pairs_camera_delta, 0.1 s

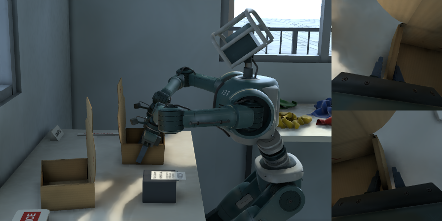R -109 134 2279, -42 88 21, 0 -23 97, 30. L -105 192 2029, -41 90 13, -2 -15 99, 22. Base. Camera 668, 1 -97 -22

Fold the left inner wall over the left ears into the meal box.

R: position x=-1 y=+4 z=+3 rotation rx=-0.3 ry=-0.3 rz=+0.2 | L: position x=-1 y=+17 z=-1 rotation rx=-1.6 ry=-0.9 rz=+0.1 grip=+3 | base forward=+0 left=+0 turn_left=+0.0
